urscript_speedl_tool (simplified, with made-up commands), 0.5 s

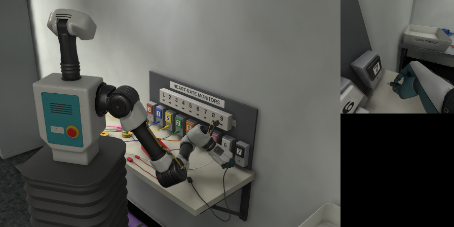R 289 913 1475, 39 85 36, 67 0 -74, 0, tips 13 37 124, 16 56 125, 6 45 63, -10 43 56, -22 42 51. Base. Camera 1829, 0 41 91, 100 -1 0

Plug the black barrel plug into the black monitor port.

speedl(in_tool([0.002, 0.003, 0.000, 0.00, 0.00, 0.00]), a=5)
rq_move(255)
set_thumb([0.003, -0.001, 0.001])
set_index([0.000, 0.000, 0.000])
set_middle([0.000, 0.000, 0.000])
set_ring([0.000, 0.000, 0.000])
set_little([0.000, 0.000, 0.000])
set_base([0.000, 0.000, 0.000])
